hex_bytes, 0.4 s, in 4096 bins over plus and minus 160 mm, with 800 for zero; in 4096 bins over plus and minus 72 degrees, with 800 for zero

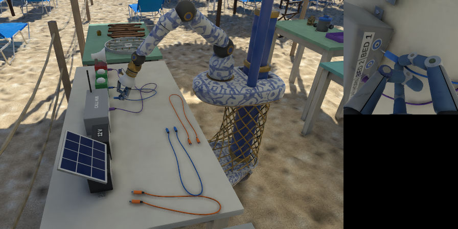R -281 689 1229, -46 89 -8, 87 46 15, 13, tips 0 28 103, 8 0 137, -8 0 139. Base. Camera 735, 0 54 84, 100 -1 0

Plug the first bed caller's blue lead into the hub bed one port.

7F87D48337F3838853EB5800800800800800800800800800800800800
